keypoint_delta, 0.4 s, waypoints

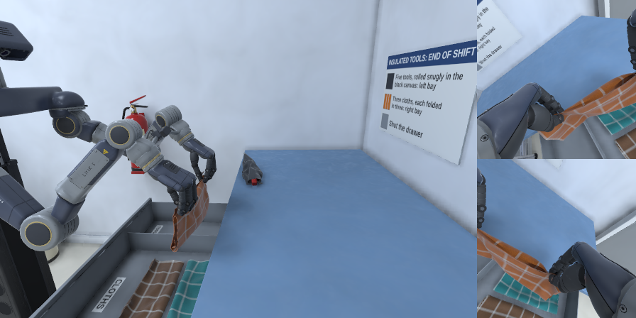R -154 314 603, 1 100 9, 99 0 -13, 0, tips 15 36 124, 21 49 125, 4 50 126, -13 47 122, -28 49 110. L -130 314 797, -1 100 -9, -99 0 13, 0, tips 15 -38 125, 22 -52 126, 4 -52 126, -13 -47 122, -28 -49 110. Base. Camera 1282, -1 30 95, 100 4 0

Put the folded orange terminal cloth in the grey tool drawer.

R501500501499500500499500500t501517494i499491497m500495498r500501500l500501500 L501501501500499500500499500t502482493i499510496m500505498r500500500l500500500 B456405508
